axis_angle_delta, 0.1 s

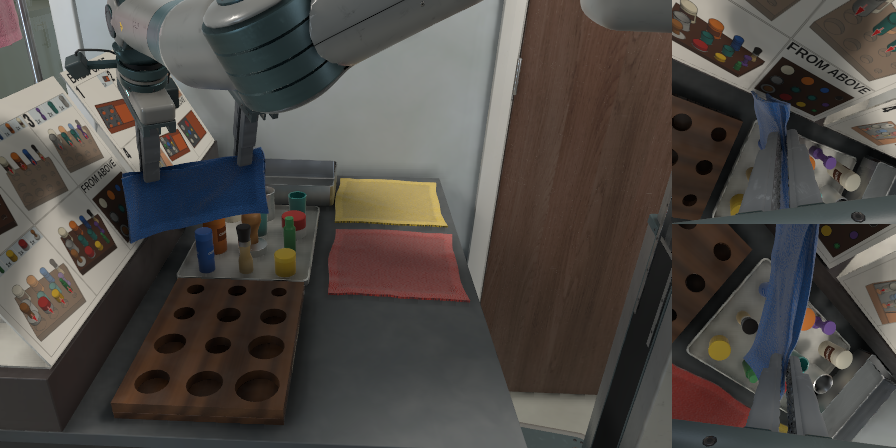R 644 -4 230, 24 -25 -94, 67 -65 34, 7. L 760 106 231, 24 -25 -94, 68 -65 35, 8. Base. Camera 272 854 571, 20 -87 -46, -97 -24 1

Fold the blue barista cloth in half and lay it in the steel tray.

right position: -0.1 0.0 0.1; rotation: -0.23 -0.50 -0.83 0.1; gripper: 0.7
left position: -0.1 0.0 0.1; rotation: 0.01 -0.68 -0.73 0.1; gripper: 0.8
base: 0.2 -0.1 -0.6
